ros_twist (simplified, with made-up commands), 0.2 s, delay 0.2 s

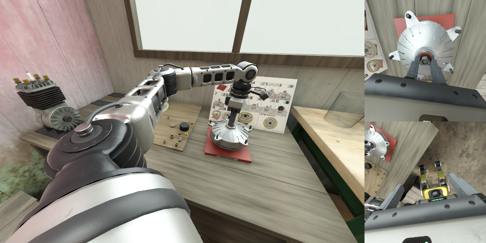R 340 25 488, 0 0 -100, 0 -100 0, 110. L 507 354 141, 1 0 -100, -88 -48 -1, 27. Base. Head 60 35. Camera 85 76 450, 42 71 -57, 86 -51 0

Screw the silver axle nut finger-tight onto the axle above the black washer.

right_twist: {linear: {x: 0.000, y: 0.000, z: 0.000}, angular: {x: 0.00, y: 0.00, z: 0.00}}
right_gripper: {position: 0.110}
left_twist: {linear: {x: 0.000, y: -0.002, z: 0.001}, angular: {x: 0.00, y: -0.01, z: 2.08}}
left_gripper: {position: 0.027}
cmd_vel: {linear: {x: 0.000, y: 0.000}, angular: {z: 0.00}}
head: {pan: 0.00, tilt: 0.00}
